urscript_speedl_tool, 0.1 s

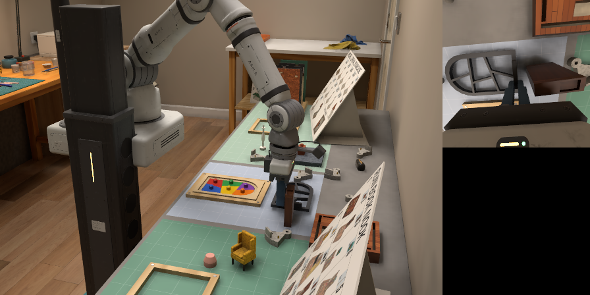R 151 550 1069, -1 100 1, -28 0 -96, 7. Base. Camera 580, 0 36 93, 100 0 0

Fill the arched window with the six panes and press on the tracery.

speedl(in_tool([-0.007, -0.003, -0.183, 0.00, 0.00, 0.09]), a=5)
rq_move(255)
set_base([0.000, 0.000, 0.00])
